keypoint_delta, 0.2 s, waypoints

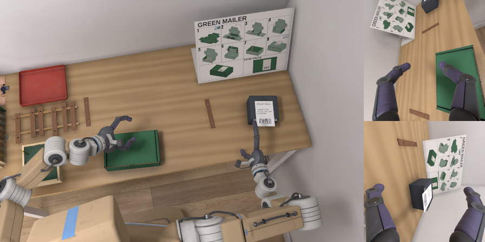R 268 1329 423, -16 34 93, 13 -92 36, 126, tips 0 -90 136, 0 90 136. L -190 1227 417, 60 60 53, 15 56 -82, 61, tips 0 39 146, 0 -38 147. Base. Camera 1438, 0 94 35, 100 0 0

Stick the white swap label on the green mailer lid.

R528517497542467542524449485t500500499i500501500 L500500500500502496499497503t500500500i500500500
